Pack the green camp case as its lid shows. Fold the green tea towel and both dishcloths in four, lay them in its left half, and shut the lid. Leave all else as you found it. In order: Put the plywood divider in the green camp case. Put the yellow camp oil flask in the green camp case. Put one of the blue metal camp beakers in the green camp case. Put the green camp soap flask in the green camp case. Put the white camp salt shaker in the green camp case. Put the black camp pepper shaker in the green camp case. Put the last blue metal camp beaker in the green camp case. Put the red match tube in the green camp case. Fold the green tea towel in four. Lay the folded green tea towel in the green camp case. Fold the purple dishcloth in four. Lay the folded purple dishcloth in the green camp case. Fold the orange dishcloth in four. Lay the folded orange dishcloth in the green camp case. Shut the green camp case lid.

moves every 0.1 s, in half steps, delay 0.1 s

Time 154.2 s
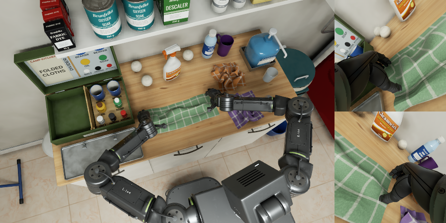C569 R561787379499600501471499596062t513505605i518579605m503579605r490580602l477580590e638719336 L477787349500600502529502404064t513497605i518421605m504421605r489421602l477420590e441718269

R505446484 L508446487
R505450484e510470499 L508448485e496474493
R505452484 L508452485
R506458485 L508458485
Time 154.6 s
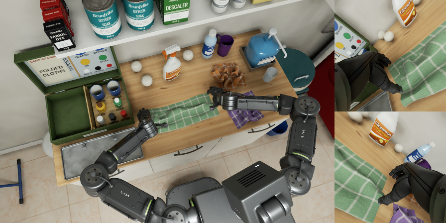C569 R562778377499600502471498596067t513500605i518579605m503579605r490580602l477580590e641715335 L478778347500600502529502404067t513500605i518421605m504421605r489421602l477420590e439714267

R504466486 L506468487
R503476491 L506476492
L503486495
hold
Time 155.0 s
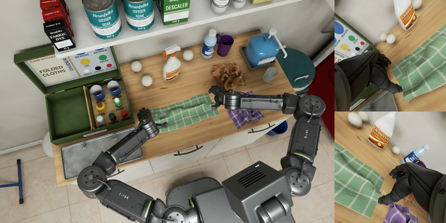C569 R563771375499600502471498596067t513500605i518579605m503579605r490580602l477580590e643712335 L479772345500600502529502404067t513500605i518421605m504421605r489421602l477420590e438711265

hold
hold
R494504487t500502500i500496500m500497500r500496500l500491502 L506508492t500498500i500504500m500503500r500504500l500503501
R484512478t500507500i500490500m500491500r500491500l500489502 L510516486t500493500i500510500m500509500r500509500l500508502
